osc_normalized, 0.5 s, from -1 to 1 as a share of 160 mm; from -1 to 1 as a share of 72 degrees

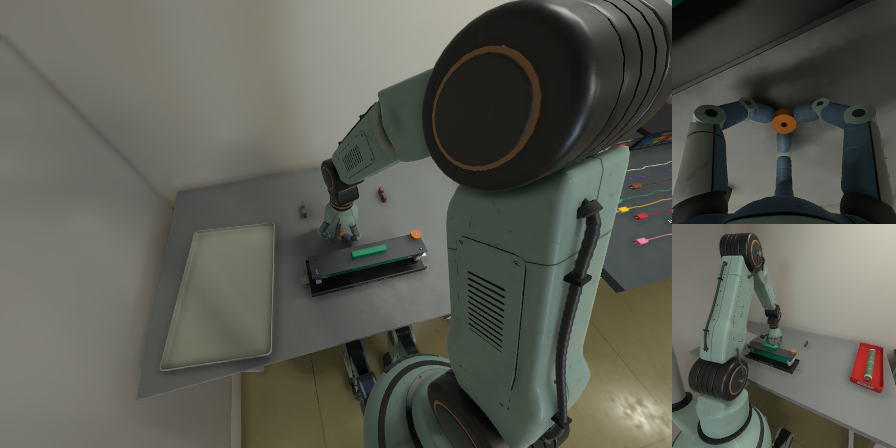R 396 93 4, 0 1 -100, 79 61 1, 26, tips 0 -21 132, 18 11 133, -18 11 133. Base. Head -14 56. Camera 51 193 591, 54 -14 -83, -24 -97 0

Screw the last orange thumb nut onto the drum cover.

[0.000, 0.000, 0.000, 0.000, 0.000, 0.000, 0.90, 0.000, 0.019, -0.015, -0.046, -0.029, -0.026, 0.046, -0.027, -0.026, 0.000, 0.000, 0.000, 0.000, 0.000]
